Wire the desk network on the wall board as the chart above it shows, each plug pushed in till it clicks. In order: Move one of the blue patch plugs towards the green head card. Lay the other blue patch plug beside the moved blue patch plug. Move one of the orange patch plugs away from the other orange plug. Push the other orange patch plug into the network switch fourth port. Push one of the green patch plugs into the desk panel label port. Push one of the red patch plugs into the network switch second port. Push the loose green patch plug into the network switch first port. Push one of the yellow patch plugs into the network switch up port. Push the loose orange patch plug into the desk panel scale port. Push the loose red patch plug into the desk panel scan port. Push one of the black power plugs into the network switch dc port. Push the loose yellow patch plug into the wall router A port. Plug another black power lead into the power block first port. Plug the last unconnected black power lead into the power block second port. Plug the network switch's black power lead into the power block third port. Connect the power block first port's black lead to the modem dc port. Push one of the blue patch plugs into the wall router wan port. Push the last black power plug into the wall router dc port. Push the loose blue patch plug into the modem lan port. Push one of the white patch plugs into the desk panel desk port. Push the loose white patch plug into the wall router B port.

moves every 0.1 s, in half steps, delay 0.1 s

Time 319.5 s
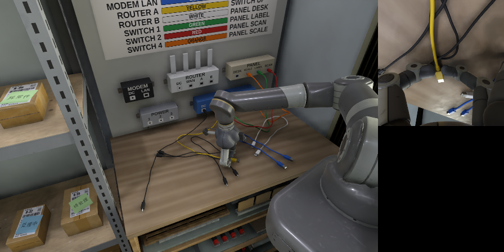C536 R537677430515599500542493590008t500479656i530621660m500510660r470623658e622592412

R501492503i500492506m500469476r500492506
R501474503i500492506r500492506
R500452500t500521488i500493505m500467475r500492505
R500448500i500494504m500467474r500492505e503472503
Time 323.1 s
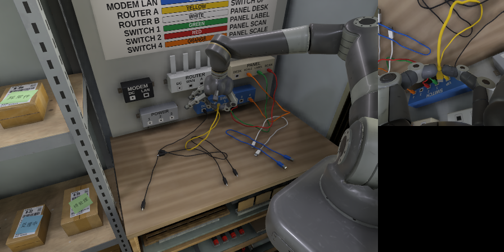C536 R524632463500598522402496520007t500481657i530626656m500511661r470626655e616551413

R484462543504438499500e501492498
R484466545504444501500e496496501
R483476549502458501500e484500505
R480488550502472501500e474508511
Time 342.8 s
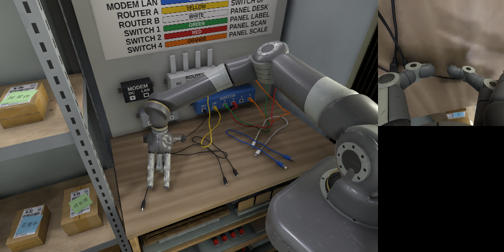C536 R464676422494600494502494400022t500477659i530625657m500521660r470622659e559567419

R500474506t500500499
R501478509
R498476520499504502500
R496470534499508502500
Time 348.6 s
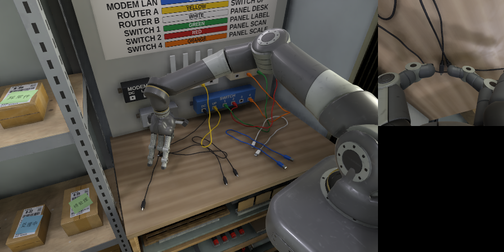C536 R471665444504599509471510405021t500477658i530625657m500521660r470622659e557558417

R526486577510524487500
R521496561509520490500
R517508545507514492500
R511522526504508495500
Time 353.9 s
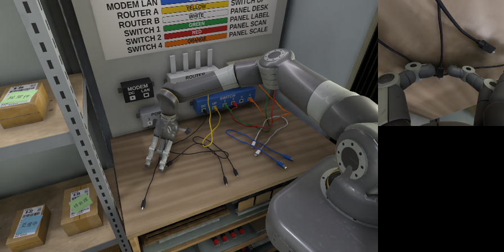C536 R466677445484599496472491404021t500477657i530625657m500521660r470622659e565573420

Rm500495500
Rt500503500m500495500r500503497
Rt500503500m500495500
Rt500503500m500495500
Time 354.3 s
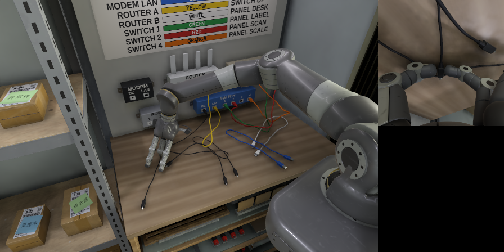C536 R466677445484599496472491404012t500480657i530625657m500516660r470621660e565574420

Rt500499500m500499500
Rt500507497i500498502m500488493r500502498
Rt500515492i500494505m500476484r500498501
Rt500521487i500491507m500469476r500495504
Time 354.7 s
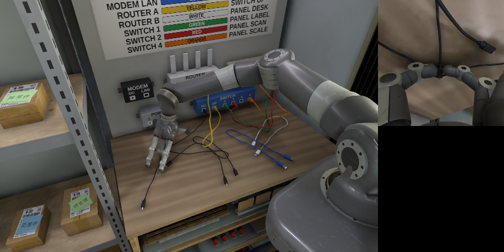C536 R466677445484599496472491404008t500481657i530625657m500513660r470621661e565574420

R501498498t500520488i500492507m500470478r500493505
R501488498i500492506r500495504
R500472500i500492506r500497502
R499454502t500520488i500492505m500469477
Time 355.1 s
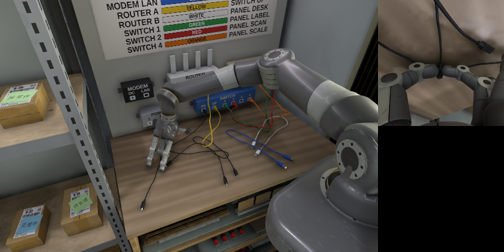C536 R466676445484599495472491405005t500483657i530615665m500512659r470609669e565573420

R499448502i500492505r500499500
R500456500i500492505r500501499
R501472498500500500500i500492504
R500490500e502500501
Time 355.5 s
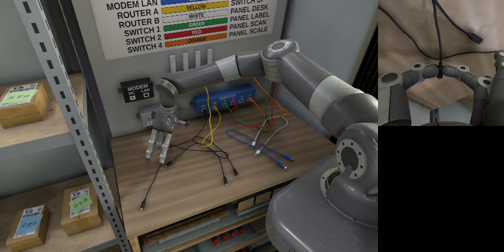C536 R466666445484599495472491405005t500484657i530605671m500512660r470604673e567566420

Ri500496502
Ri500495502
hold
hold
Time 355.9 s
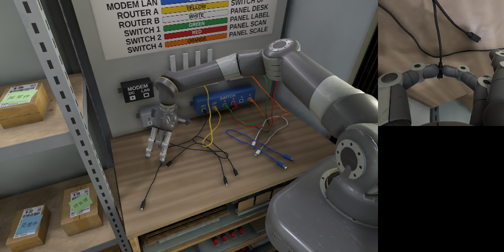C536 R466665445484599495472491405005t500484657i530599675m500512660r470603673e567566420

Ri500511494r500508495
Ri500519489
Ri500519488r500508495
Ri500518487r500508494
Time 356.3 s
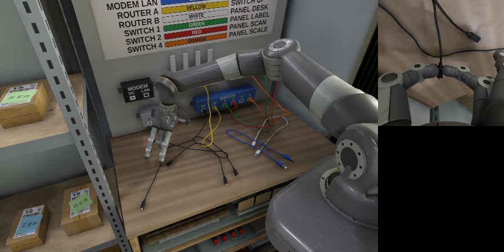C536 R466665445484599495472491405005t500484657i530609669m500512660r470609670e567566420

Ri500513490r500508494
hold
Ri500505496r500507494
Rr500507494
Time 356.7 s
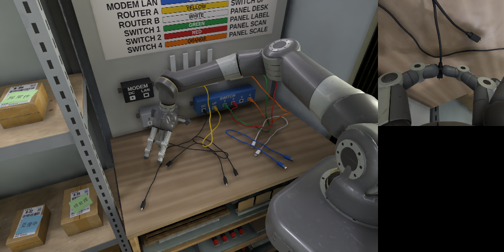C536 R466665445484599495472491405005t500484657i530624657m500512660r470616664e567566420

hold
hold
R496496501500510500500
R492494504501520503500
R485490508501534503500
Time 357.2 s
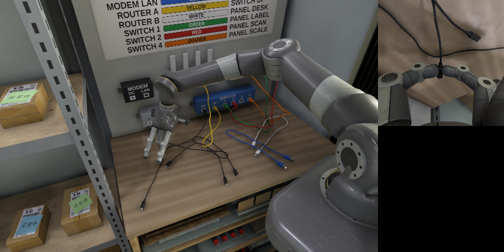C536 R466665445484599496469491406005t500484657i530626656m500512660r470619662e567566420

R479486512501548503500e488496498
R476486516501558503500e484494497
R474486515503564503500e480492496
R473484519503562503500e475492494
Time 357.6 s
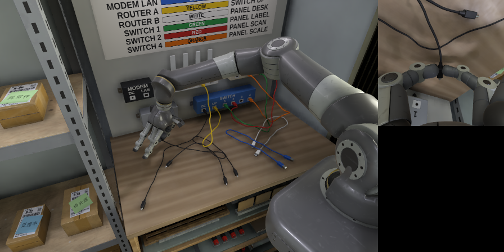C536 R461662448482598503438491422005t500484657i530626656m500512660r470619662e565565420

R473486521503556503500e469492492
R475492532504544501500e467502492
R475498540502528501500
R477506545502514501500
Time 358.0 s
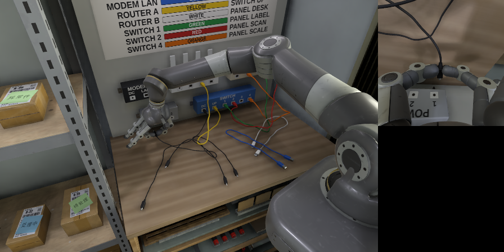C536 R455659453484598513411491455005t500484657i530626656m500512660r470620662e558564418

R482508545
R487506536
R493504523
R496502511
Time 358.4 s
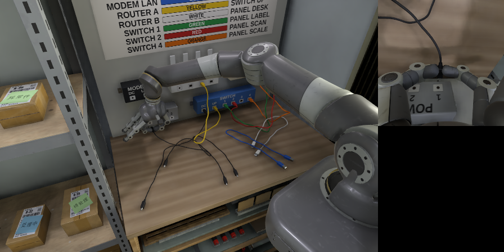C536 R451661463485598514409491460005t500484657i530626656m500512660r470619662e550567416

hold
hold
hold
hold
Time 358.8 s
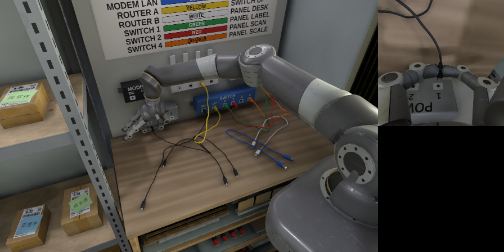C536 R451661464484598514409491460005t500484657i530626656m500512660r470620662e549568416

R498496508
R495494515
R495496517
R495498515
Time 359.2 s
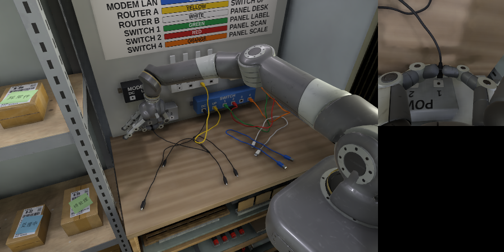C536 R450660466484598515409491460005t500484657i530626656m500512660r470620662e548568415

R496498511
R497500510
R497500510
R498500508502502501500
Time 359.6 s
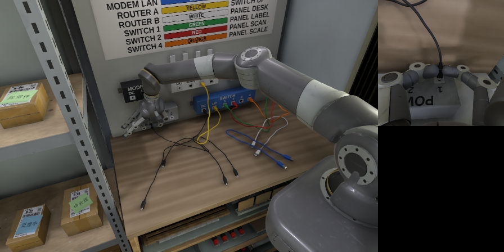C536 R449660469484598514409491460005t500484657i530626656m500512660r470620662e545569415

R498498508515502507500
R498494506528502511500e547480517
R500492506533504515500
R500492506533504516500
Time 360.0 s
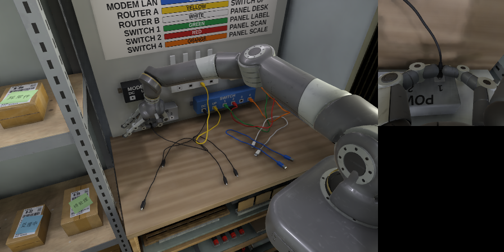C536 R449660470481595525408492461005t500484657i530626656m500512660r470620662e550568416

R500492506533502515500
R498492506531502514500
R498494508520500510500
R497494510
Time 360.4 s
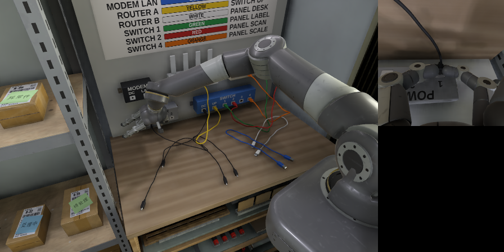C536 R448660470472584547408491461005t500484657i530626656m500512660r470620661e556563418

R497494510502500501500
hold
hold
R496494513
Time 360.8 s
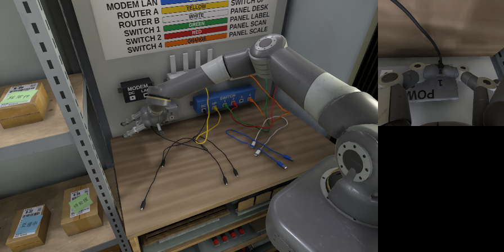C536 R448659471471582549408491461005t500484657i530626656m500512660r470620661e557562418

R495494517
R493494521
R493496521
R495496515
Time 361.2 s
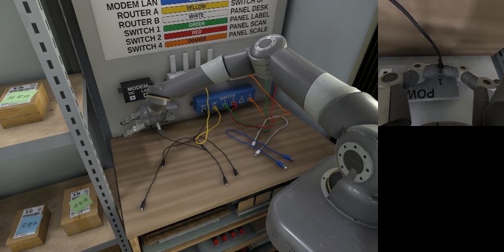C536 R448659472471582549408491461005t500484657i530626656m500512660r470620661e556563418

R496496513
R498496506
R503498497
R503498497
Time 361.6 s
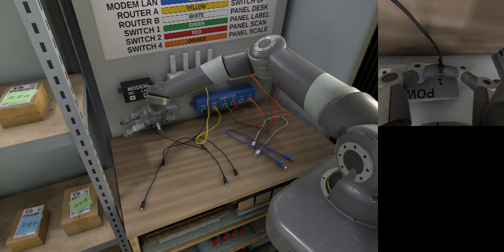C536 R448659472471582550408491461005t500484657i530626656m500512660r470620661e556562418

hold
hold
Rt500510495m500482490r500504497
Rt500499500m500499500r500501500
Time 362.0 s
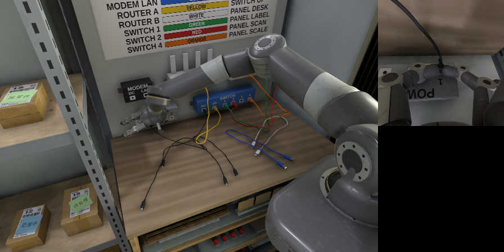C536 R448659472471582550408491461005t500484657i530626656m500512660r470620661e556562418

Rt500498500m500501500
R501498498t500497499m500502499
Rt500497499m500503499r500499501
Rt500493500m500507499r500502499
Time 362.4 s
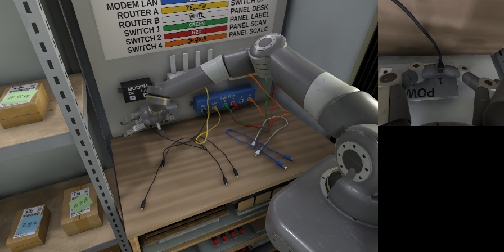C536 R448659472471582550408491461010t500481657i530626656m500515661r470619662e556562418

Rt500495501i500499501r500504497
Rt500497501r500504496
Rr500504496
hold
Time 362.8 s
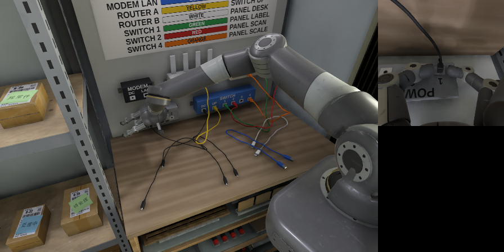C536 R448659472471582550408491461021t500476658i530625656m500521660r470622659e556562418

hold
R502498501
R503496499
R502492494e506500502
R504484487
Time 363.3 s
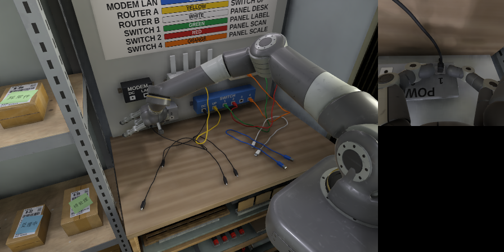C536 R448659471471582550408491461022t500476658i530625657m500521660r470624657e557561418

R510474476
R516462461500502500500
R526456445500504500500
R534456437498514499500e517450493
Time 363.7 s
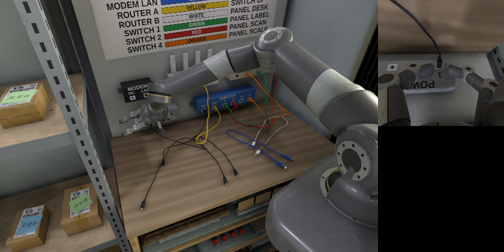C536 R450653466471582550408491461022t500476658i530625657m500521660r470624657e560556418

R546462439495530496500e505454489
R555474446490550497500
R562482455488566498500
R568490458488576498500e473476485
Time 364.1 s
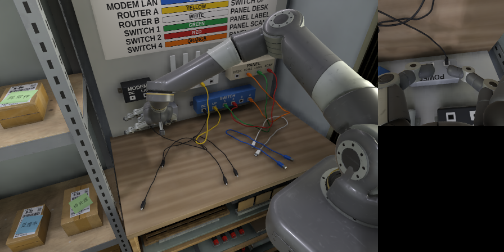C536 R461645453482583553402490483022t500476658i530625657m500521660r470624657e562545415

R571492459488580498500e476486488
R573494462487582500500e485494493
R573496460487582502500e496500499
R573500460489582503500e507506504
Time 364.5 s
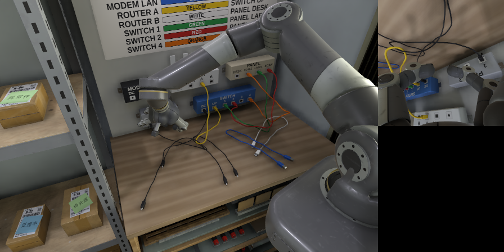C536 R477643444511588546410490542022t500476658i530625657m500521660r470624657e559541413

R573502460490582505500e520510508
R573504462491582508500e536514513
R573504460493582508500e552518516
R573504460495582509500e564520516
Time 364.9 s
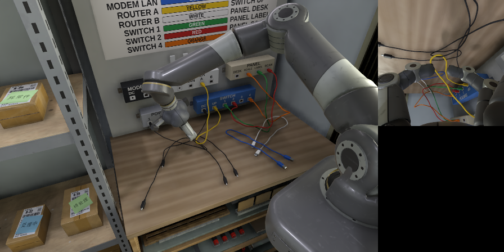C536 R494643434529592527452490587022t500476658i530625657m500521660r470624657e565543415

R575504461495582509500e577524516
R575504463497580510500e588528513
R573508460499580510500e602536509
R573516460501580511500e606544504
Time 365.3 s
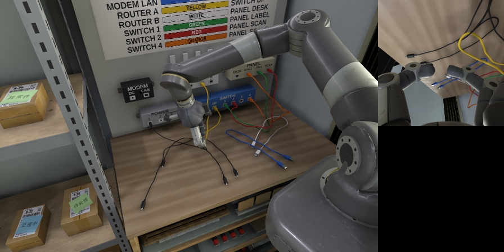C536 R510644425531595505513490599022t500476658i530625657m500521660r470624657e582548419

R571526461503578509500e606552497
R570536463504576508500e605564491
R568546463506576508500
R564550463506572506500
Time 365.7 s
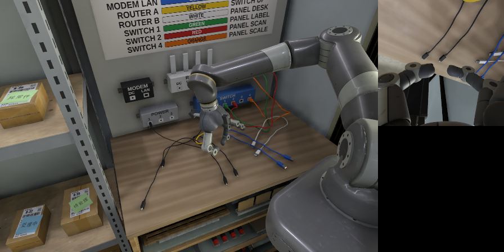C536 R526649416522597492568491573022t500476658i530625657m500521660r470624657e607560418

R559548466507564504500
R546538474506552502500e570550471
R531524482504534501500e546536479
R518514489502518501500e528520486
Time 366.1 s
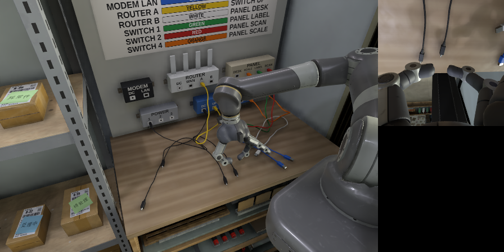C536 R538660409512599488595492531022t500476658i530625657m500521660r470624657e626573412

R508506496500508500500
hold
hold
R498514508501500498500
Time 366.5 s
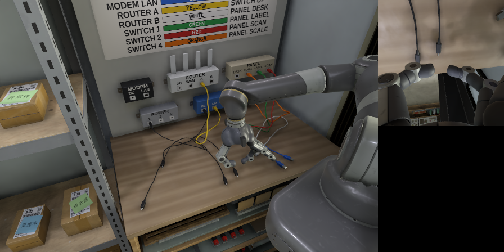C536 R541661407511599488597492522022t500476658i530625657m500521660r470624657e630576410

R495530517501504498500
R493544523501506498500
R495554524500506500500
R495552515e491534501
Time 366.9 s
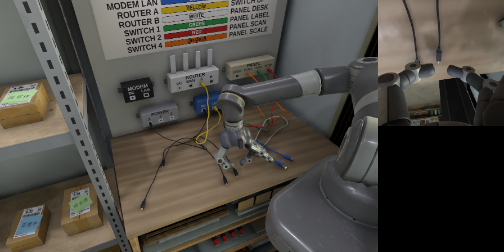C536 R540668411512599488598491520022t500476658i530625657m500521660r470624657e628578411

R498540506e494528500
R499524502502500501500e498514499
R500512500e498508499
R500506500e498506499
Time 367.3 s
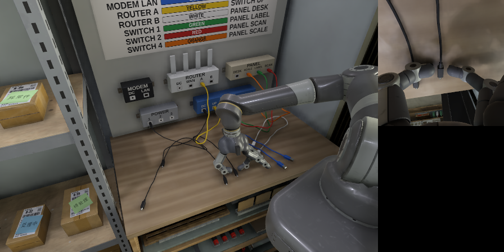C536 R539677413511599487598491518022t500476658i530625657m500521660r470624657e626584411

hold
Rt500500501
hold
Rt500504501m500496500
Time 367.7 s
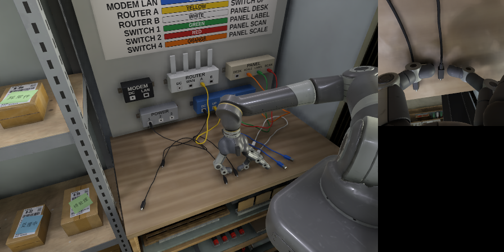C536 R539677413511599488598491518021t500477657i530625657m500521660r470624657e627585411

R502502501m500495500
R502500501t500504501m500495500
Rt500503500m500495500
R502498501t500503500m500495500
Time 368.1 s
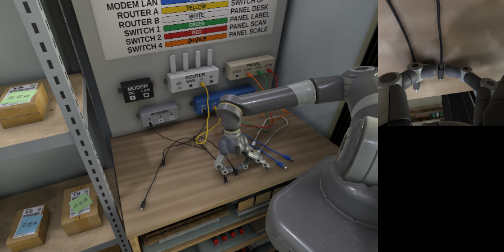C536 R539677413511599488598491518013t500480658i530625657m500517660r470624657e627585411

R502492501t500503500m500495500
R500482500t500499500m500499500
R500464500t500508496i500496503m500487493r500497503
R501450498t500515490i500493506m500476483r500493506
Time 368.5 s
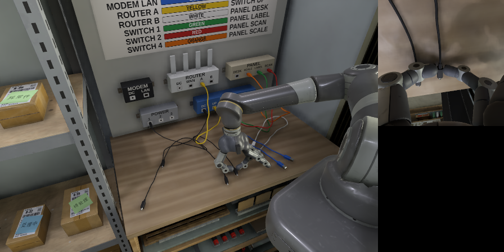C536 R539674413511599488598491518009t500481658i530625657m500514661r470624657e627583411

R501454498t500521486i500493506m500469476r500493506e500478500
R500468500t500520487i500492506m500470478r500492506
R499484502i500492506r500492506
R500494500i500492506r500492506
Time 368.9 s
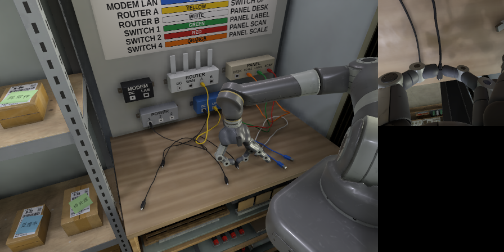C536 R539665413511599488598491518005t500483657i530616664m500512659r470616664e628578411

Ri500492505r500492505
Ri500492505r500492505
Ri500509494r500509494
Ri500518487r500518487
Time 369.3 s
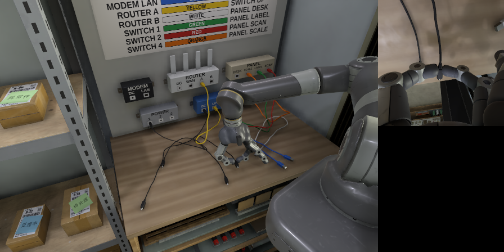C536 R539665413511599488598491518005t500483657i530607670m500512659r470607670e628577411

Ri500517487r500517487
Ri500510491r500510491
Ri500504496r500504496
hold
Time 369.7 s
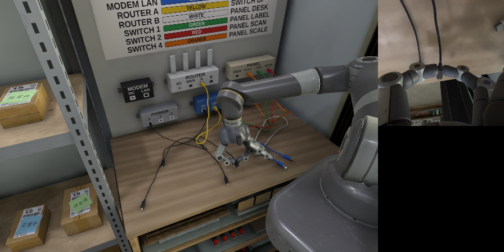C536 R539665413511599488598491518005t500483657i530625657m500512659r470625657e628577411

Ri500503497r500503497
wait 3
R492498500500492500500
R481494500500480500500
R468490503500466500500
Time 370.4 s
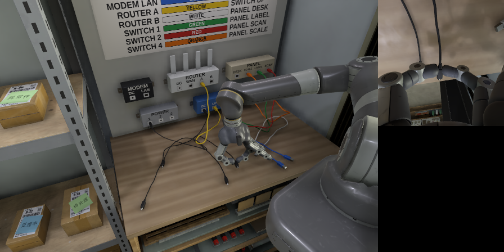C536 R539665413512599488597491521005t500483657i530624657m500512659r470624657e627577411

R455486505500452500500
R444482504500442500500e431466527
R440480504500438500500e428468524
R438480504500436500500e427466519
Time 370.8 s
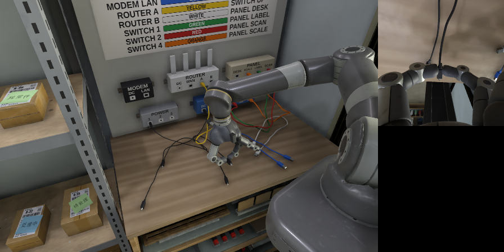C536 R529662414515599493584491553005t500483657i530624657m500512659r470624657e615570417

R439480502500434500500e433466515
R440480504500434500500
R440480504500436500500
R439480506499436502500e442470503
